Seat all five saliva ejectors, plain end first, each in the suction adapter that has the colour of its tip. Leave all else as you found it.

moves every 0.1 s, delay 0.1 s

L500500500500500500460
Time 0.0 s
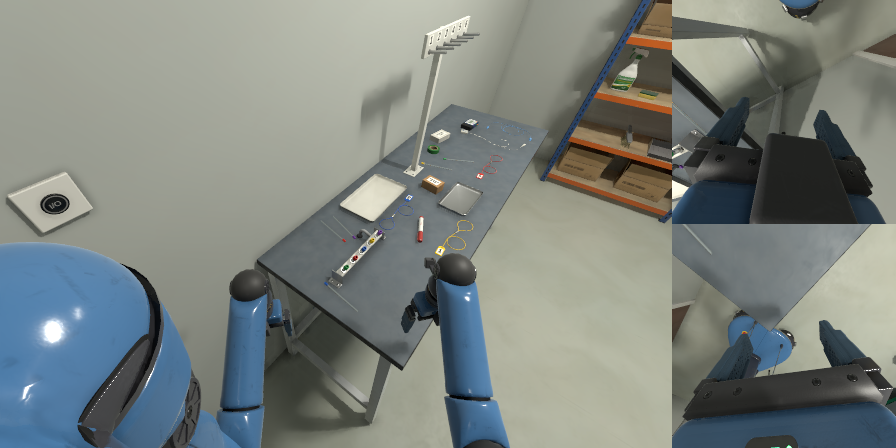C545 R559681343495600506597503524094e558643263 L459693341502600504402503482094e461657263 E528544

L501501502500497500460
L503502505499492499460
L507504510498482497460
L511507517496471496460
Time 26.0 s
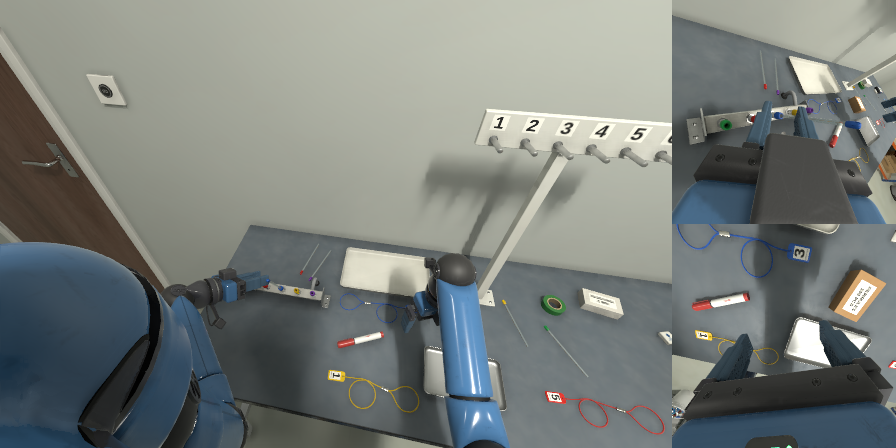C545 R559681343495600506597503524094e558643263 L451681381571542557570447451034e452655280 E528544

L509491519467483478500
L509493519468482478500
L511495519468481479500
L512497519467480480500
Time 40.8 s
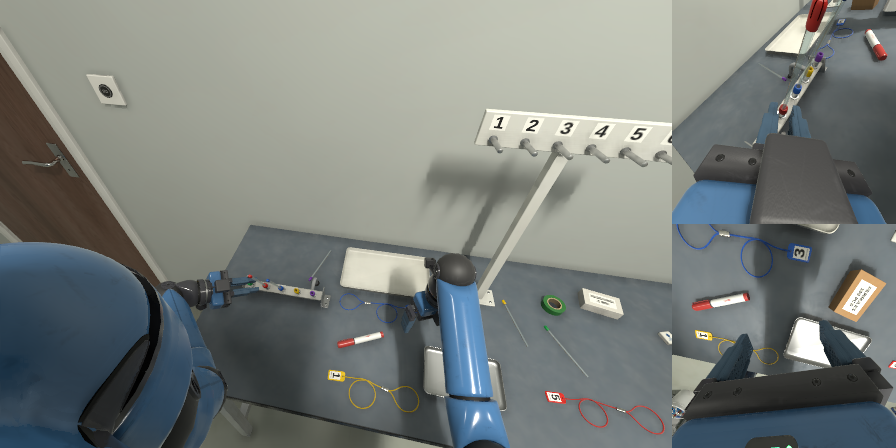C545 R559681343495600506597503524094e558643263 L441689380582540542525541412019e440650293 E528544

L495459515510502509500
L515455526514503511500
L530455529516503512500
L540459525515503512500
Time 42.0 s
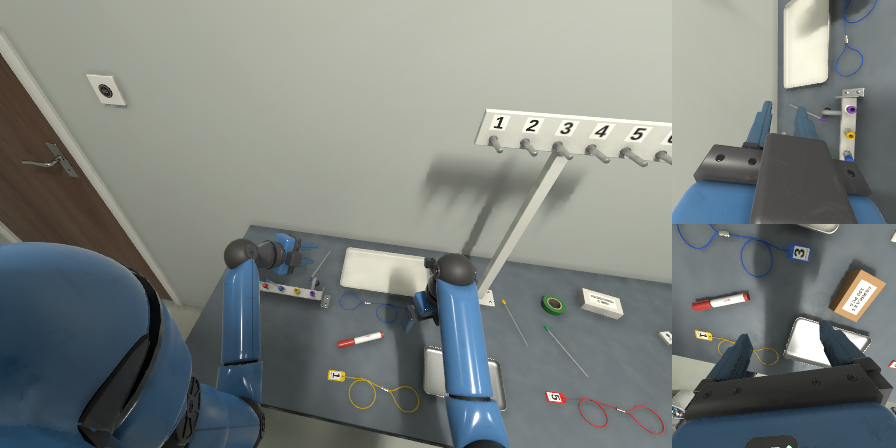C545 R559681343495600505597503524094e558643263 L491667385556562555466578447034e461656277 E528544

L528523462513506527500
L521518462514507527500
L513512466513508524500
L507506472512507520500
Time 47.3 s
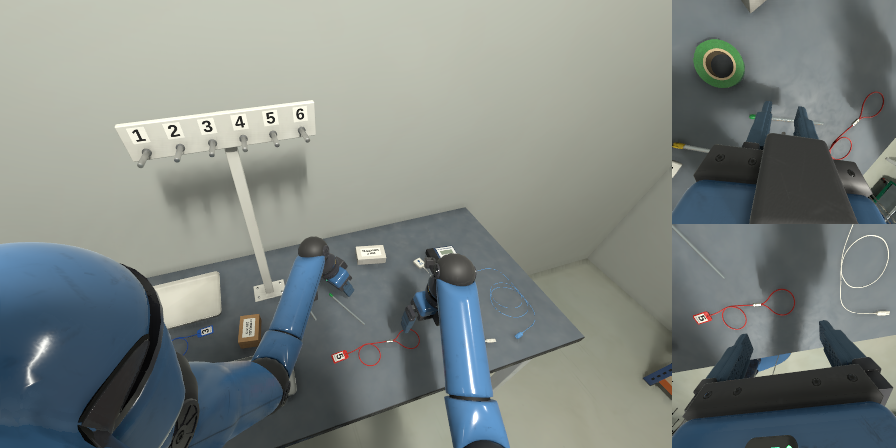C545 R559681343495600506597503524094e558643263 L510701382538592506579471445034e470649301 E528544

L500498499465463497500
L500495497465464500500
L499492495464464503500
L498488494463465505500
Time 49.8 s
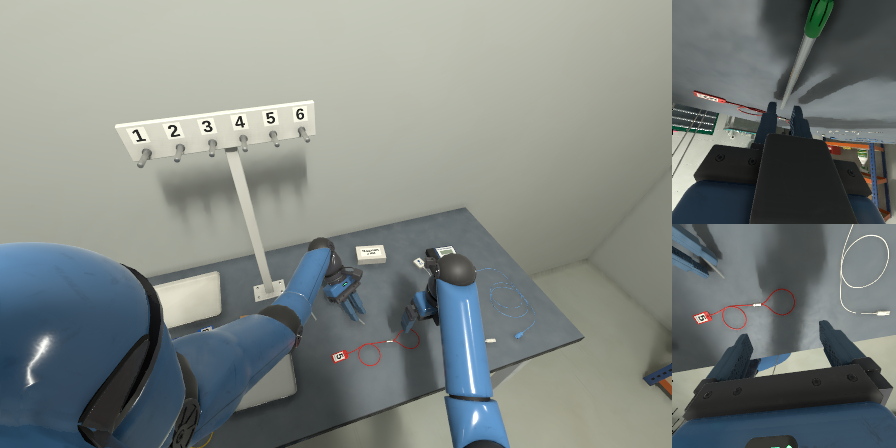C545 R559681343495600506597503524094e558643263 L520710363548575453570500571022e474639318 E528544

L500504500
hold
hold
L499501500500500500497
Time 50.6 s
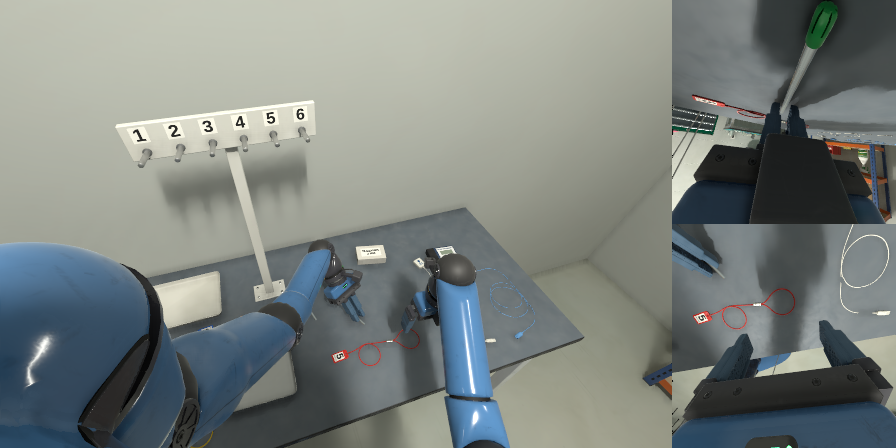C545 R559681344495600506597503524094e558643263 L520711364548574453570500571014e474638319 E528544

hold
L500501500500500500497
hold
L500501500500500500497
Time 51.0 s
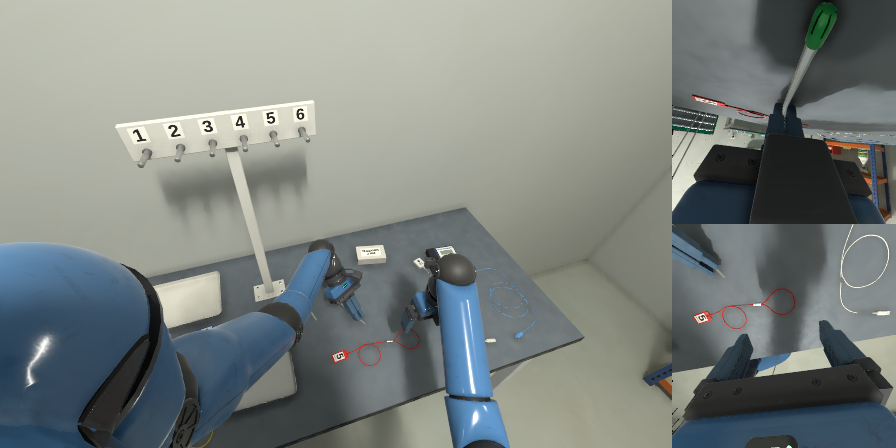C545 R559681344495600506597503524094e558643263 L520711364548574453570500571006e474638319 E528544

hold
hold
L500501500501500500507
hold
hold
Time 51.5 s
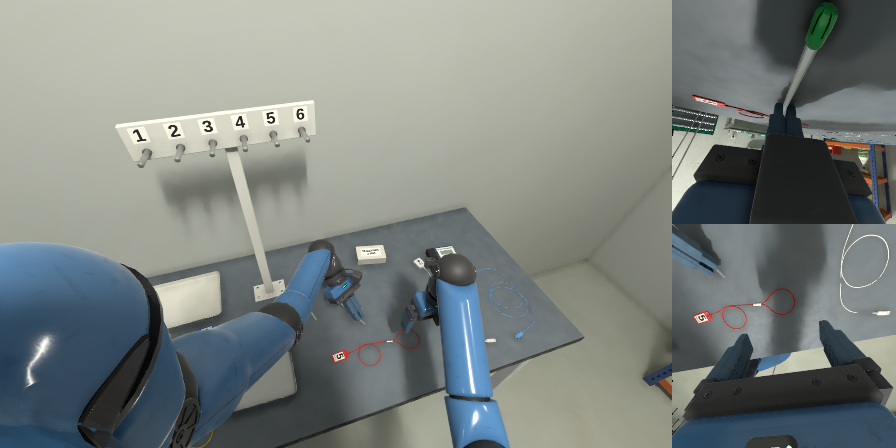C545 R559681344495600506597503524094e558643263 L520711364548574453570499571005e474638319 E528544

hold
hold
hold
R505504499503501500500 L501496500
R512509496507503499500 L501489501
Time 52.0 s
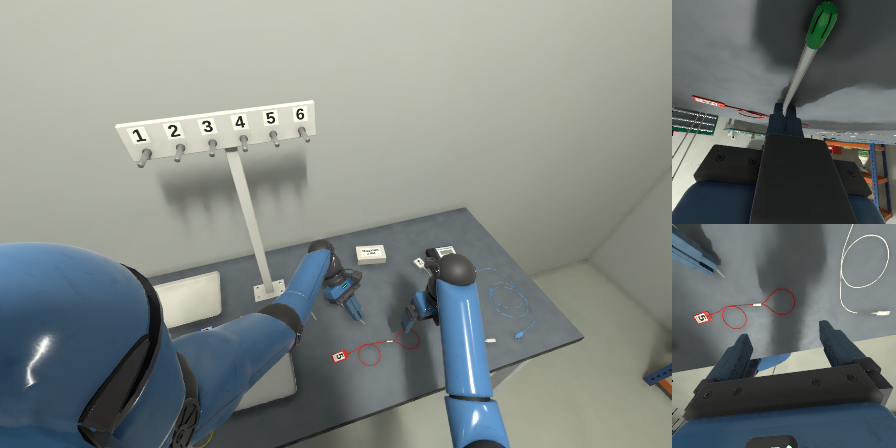C545 R559681344495600506597503524094e559644262 L520711364548574453570499571006e474639318 E528544

R523515491514506498500 L500478500501501498500
R533517485520508497500 L500471498503503496500
R538512477523509496500 L502475495511509491500
R538503471525510495500 L504485492519517486500
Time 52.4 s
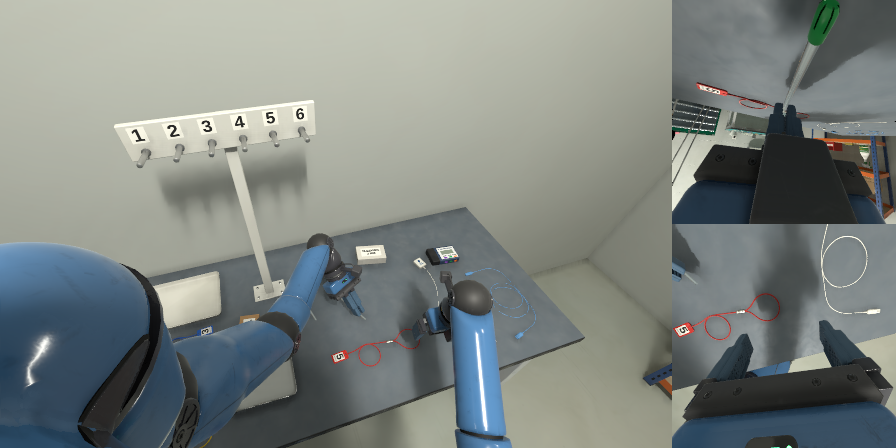C545 R570687338500596529599495514094e560653241 L520701363550574455573493568006e472643312 E528544

R536492467526510494500 L504495490523521483500
R533482464525510492500 L504501490525522482500
R526477467521508492500 L503504490526522483500
R519477472516506494500 L503503490527522484500
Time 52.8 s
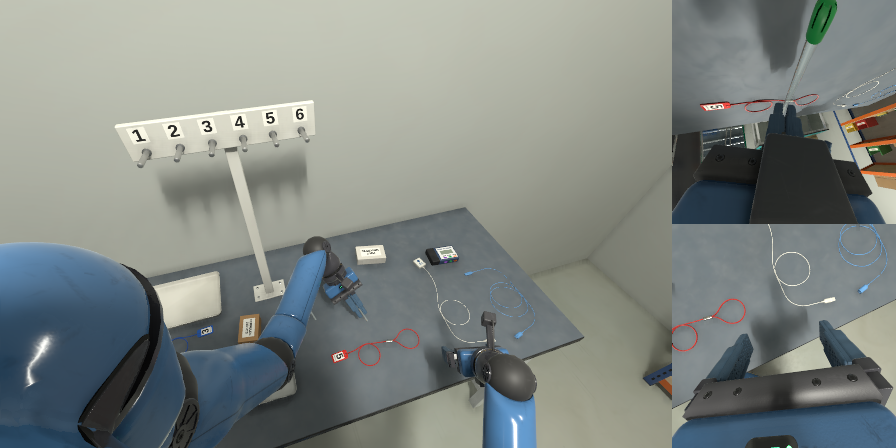C545 R585682324515578561599484496094e555657211 L522700360556575466582454533006e470649301 E528544

R512483481511505496500 L503502490528522485500
R507489489506503497500 L503501490529522486500
R503495495503501498500 L503499490529522487500
L502497489529522488500
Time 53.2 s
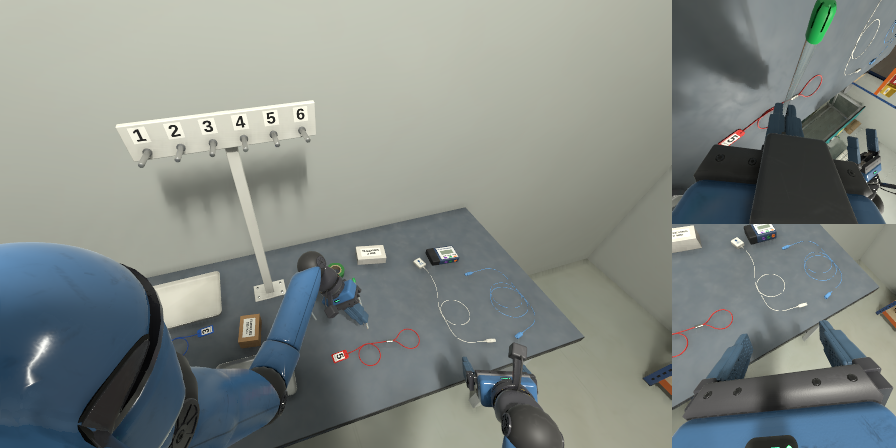C545 R590675316523567570597480487094e552656202 L524700355563574478572433481006e467654289 E528544

R500500500 L502495488530521489500
L501493488531521490500
L501491487531521491500
L501490487532521492500
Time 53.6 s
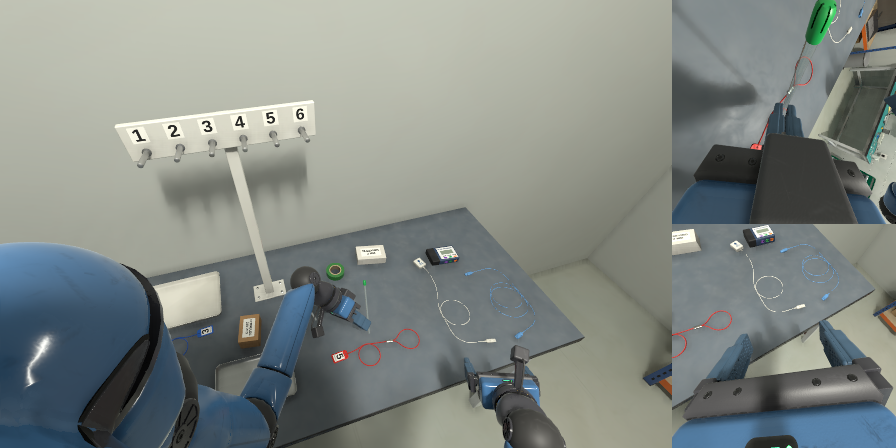C545 R590676316523567571597479487094e552656201 L524698350570571491547444432006e464656276 E528544

L500488487533520494500
L500486486533519495500
L500485486533519495500
L499484486532519496500
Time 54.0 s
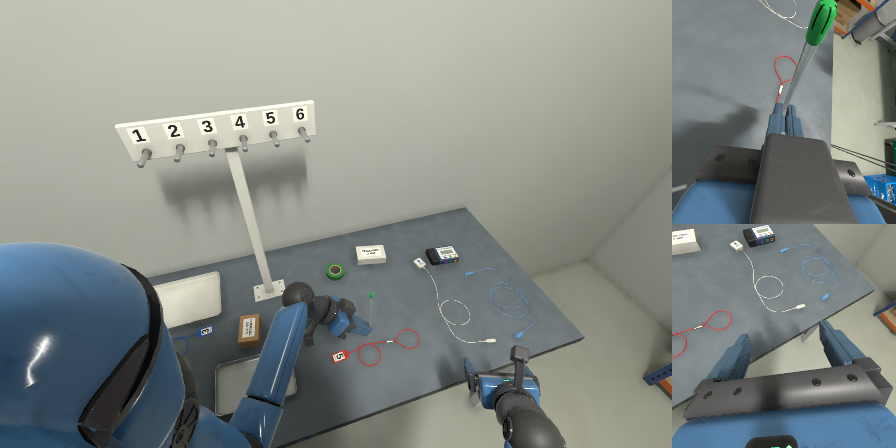C545 R590676316523567571597479487094e552656201 L524692344575566503518484403006e460657263 E528544

L499484488529516498500
L499486490524512498500
L499491493516508499500
L500494496510505500500
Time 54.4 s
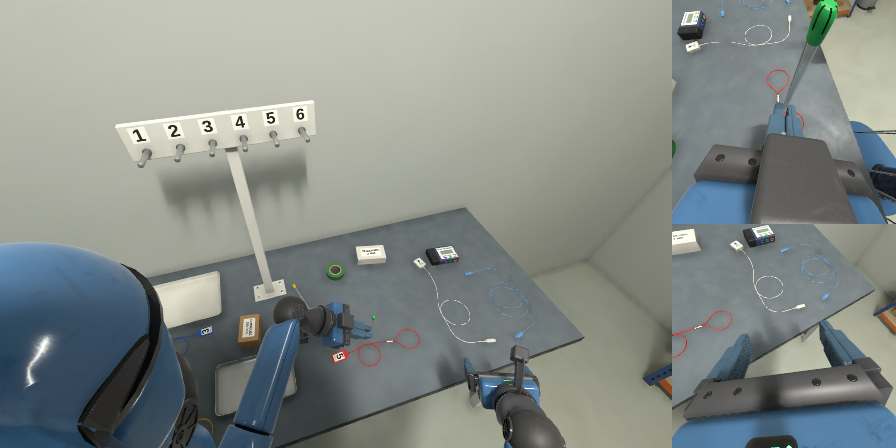C545 R590676316523567571597479487094e552656201 L524686339579560512497524403006e458656254 E528544

L500497499505503500500
hold
L500500500
hold
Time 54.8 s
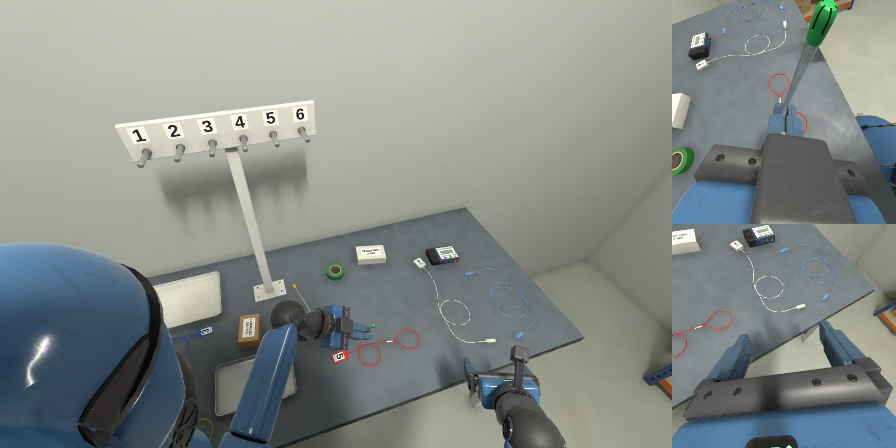C545 R590676316523567571597479487094e552656201 L524685338579560513493530405006e458656253 E528544

hold
B498503507
B495509519
B491516532
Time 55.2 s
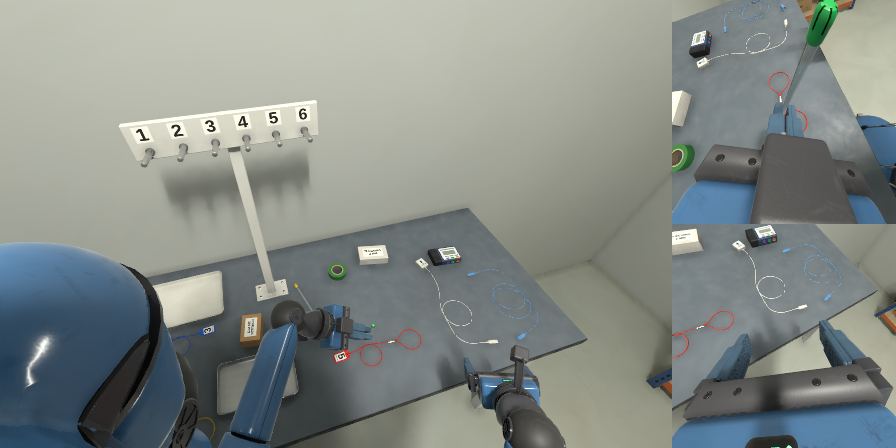C545 R589676316523567571597480487094e550656201 L523685338579560513493530405006e456656253 E528544

B487521544
B484526554
B481530563
B479533569
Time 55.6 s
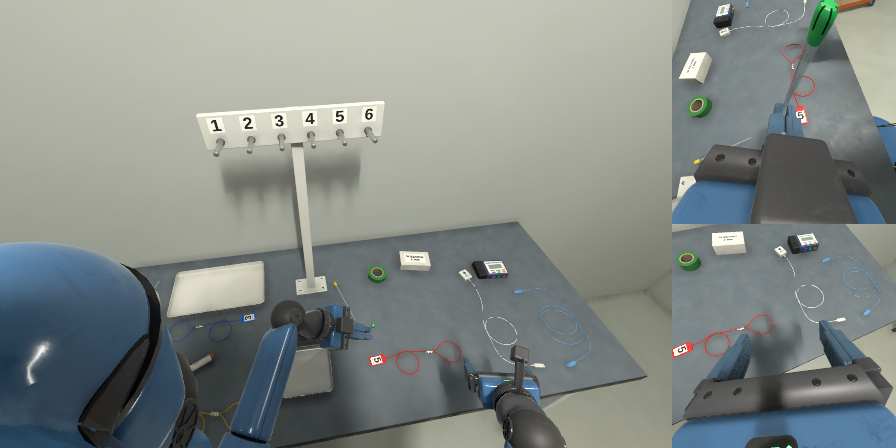C545 R590676316523567571597480487094e552656201 L524685338579560513493530405006e458656253 E528544

B478533573
B478533574
B478533573
B479532568
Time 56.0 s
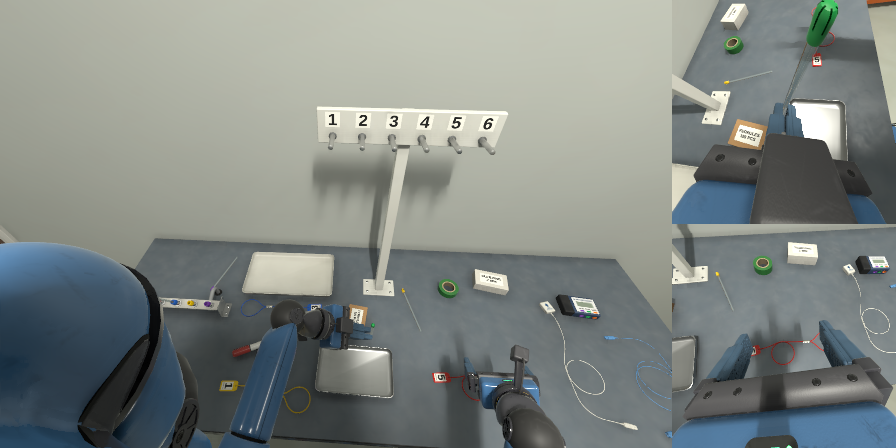C545 R590676316523567571597479487094e552656201 L524685338579560513493530405006e458656253 E528544

B482529562
B485525553
B488520542
B492514530
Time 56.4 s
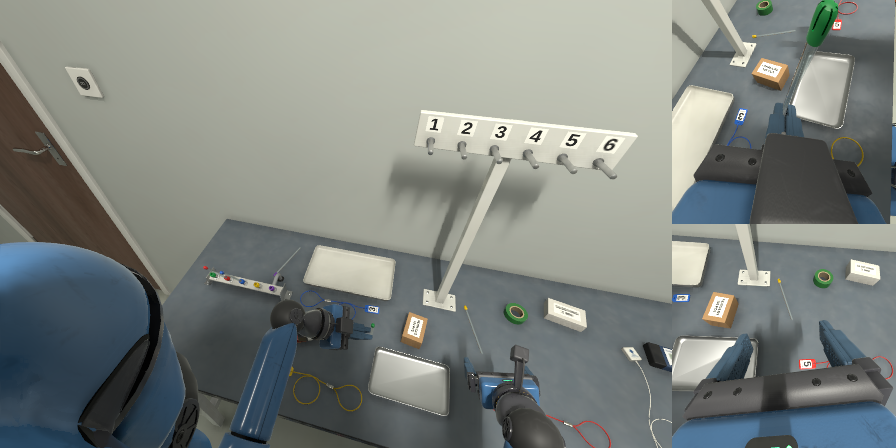C545 R591675316524567571597479487094e553656201 L524685338579559513493530405006e459656253 E528544

B496508517
B499504508
B500506511
B501513523
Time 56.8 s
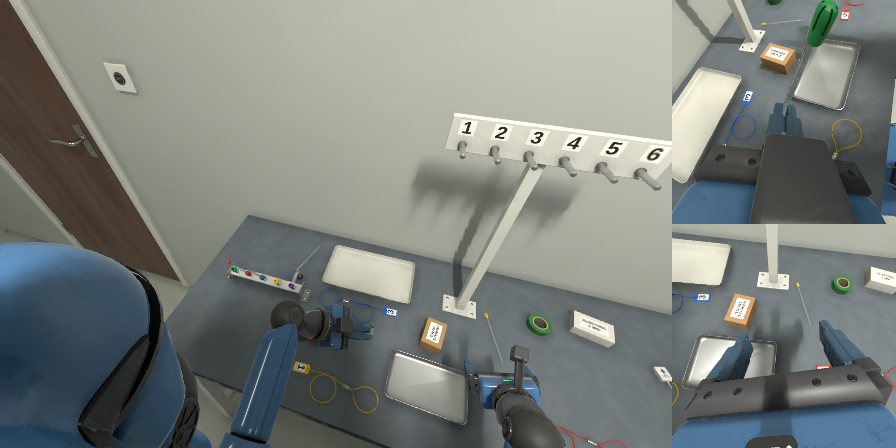C545 R590676316523567571597480487094e551656202 L523685338579560513493530405006e457656254 E528544

B502521537
B502528548
B501534558
B501538566
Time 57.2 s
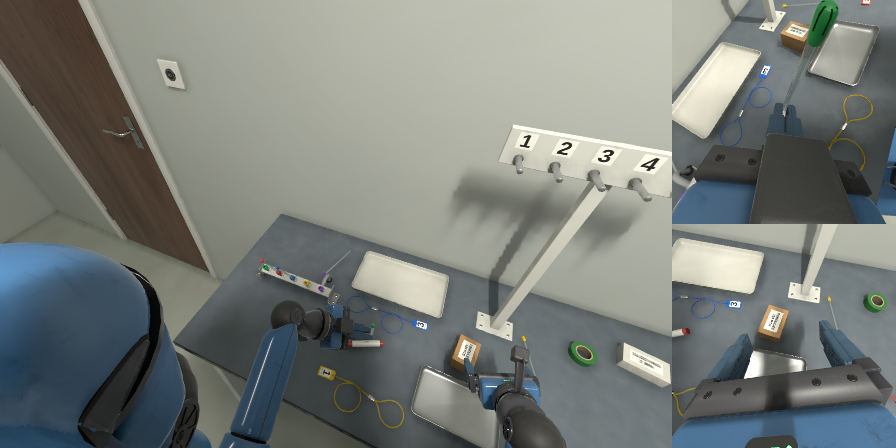C545 R590676316523567571597480487094e552656201 L524685338579560513493530405006e458656253 E528544

B501540571
B501541574
B501541573
B501540571
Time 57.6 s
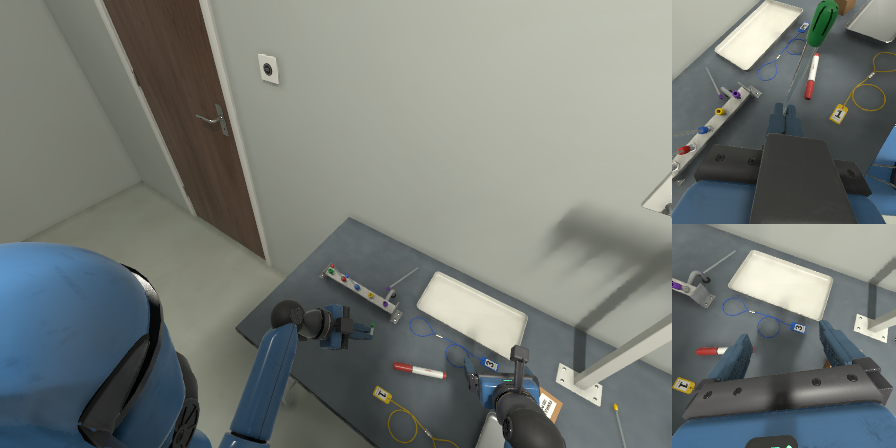C545 R590676316523567571597479487094e552656201 L524685338579560513493530405006e458656253 E528544

B501537566
B501533558
B502527548
B502520537
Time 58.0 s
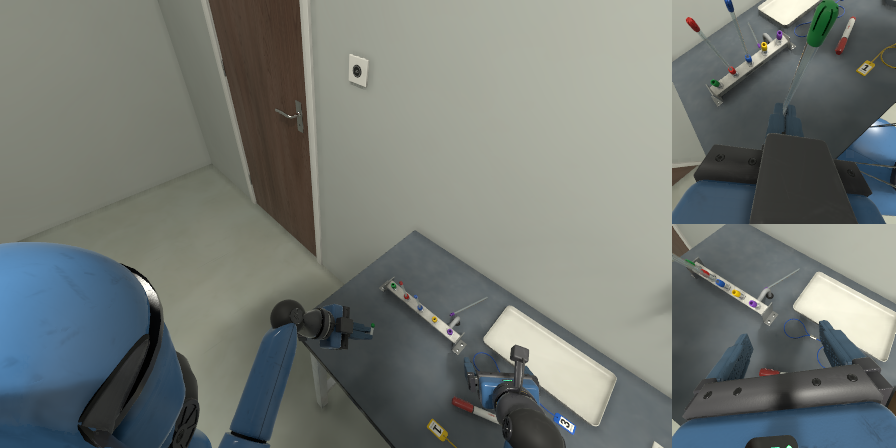C545 R591675316524567570597479487094e553656201 L524685338579559513493530405006e459656252 E528545

B501513524
B500506510
hold
hold
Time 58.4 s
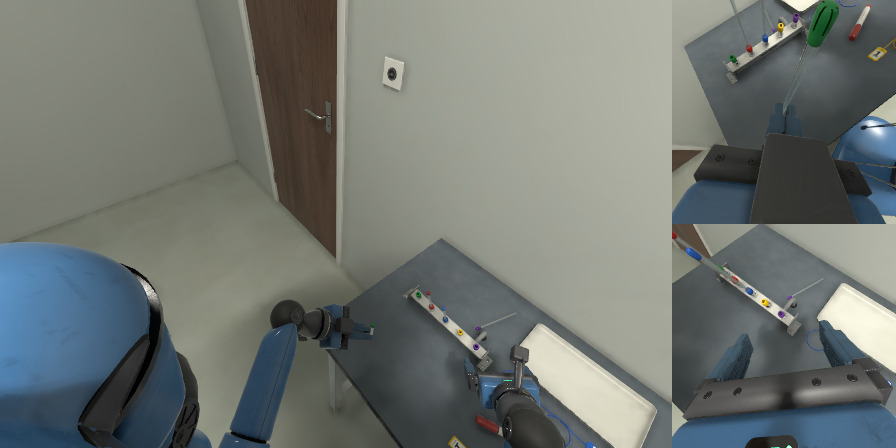C545 R590675316524567571597479487094e552656201 L524685338579560513493530405006e459656253 E528544

L505501506
L510504516
L520506529
L531507539
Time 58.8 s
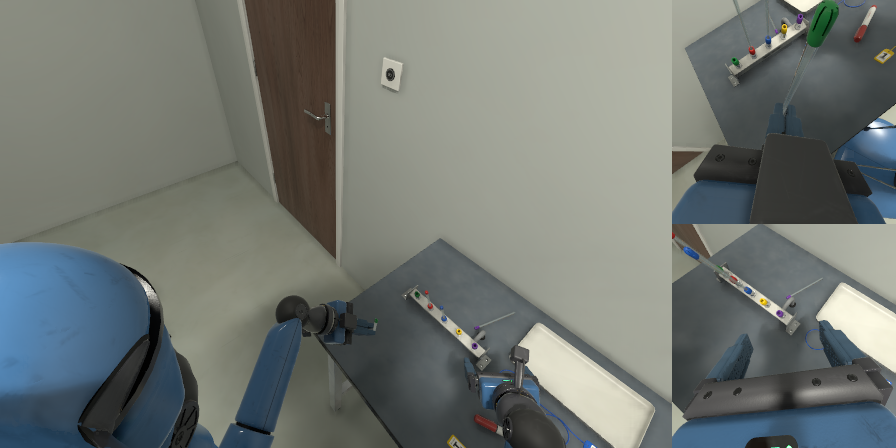C545 R590675316523567571597479487094e552656201 L529686345579560513493530405006e460657261 E528544

L540504545
L545501545
L543500539
L538501532
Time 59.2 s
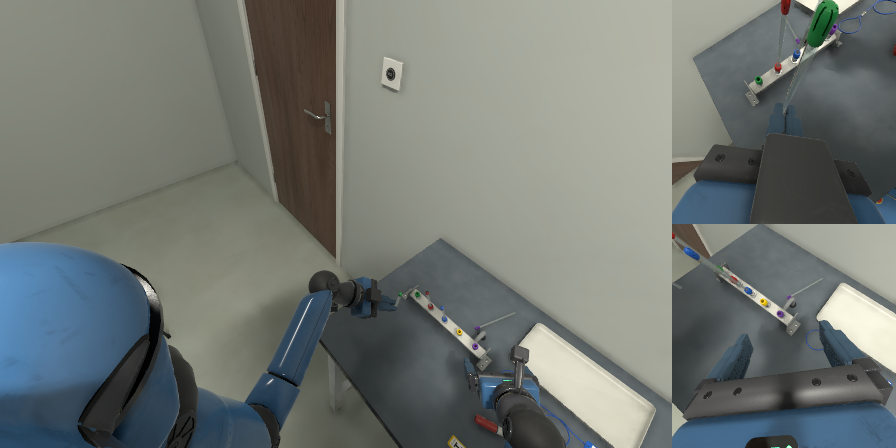C545 R590676316523567571597479487094e552656201 L547688364579560513493530405006e469655283 E528544

L530503524
L521503517
L513503511
L508502506
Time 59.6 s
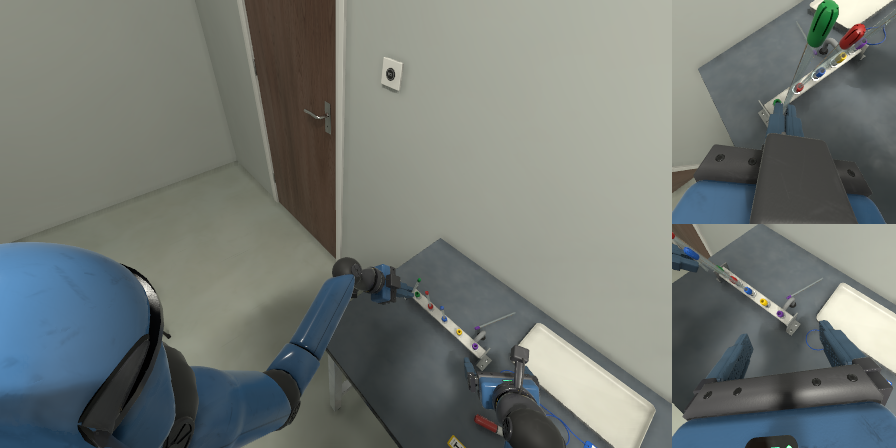C545 R590676316523567571597479487094e552656201 L557689372579560513493530405006e475651293 E528544

L504500503
hold
hold
hold
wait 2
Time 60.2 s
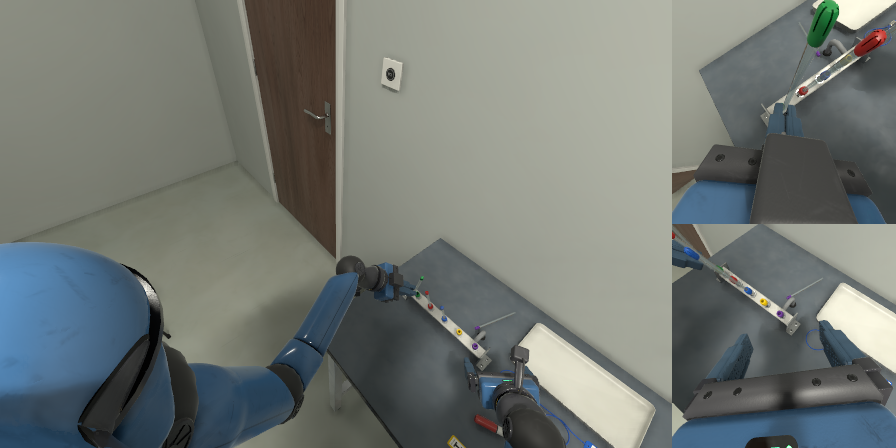C545 R590676316523567571597479487094e552656201 L558689373579560513493530405006e476651294 E528544

L499500500
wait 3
L503501501
L506502502500501501500
L507502501
L506501500
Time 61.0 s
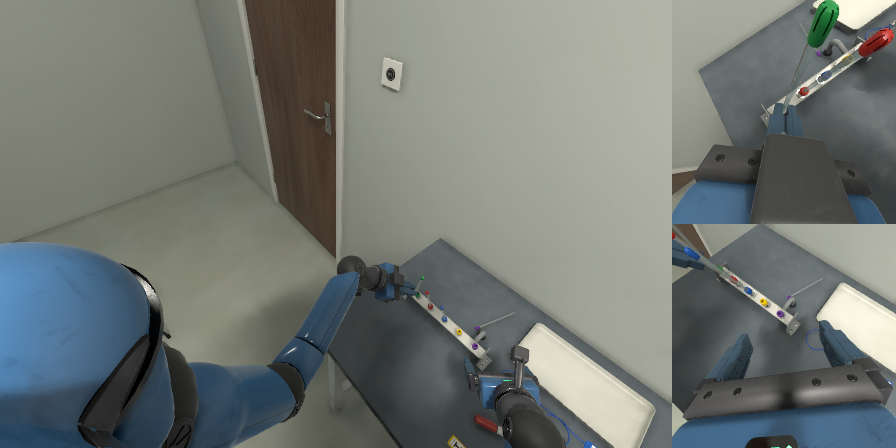C545 R590676316523567571597479487094e552656201 L560690374579560513492530405006e477650295 E528544

L504501500
L502501500500500499500
L499502500499502492500
L497503500499504485500
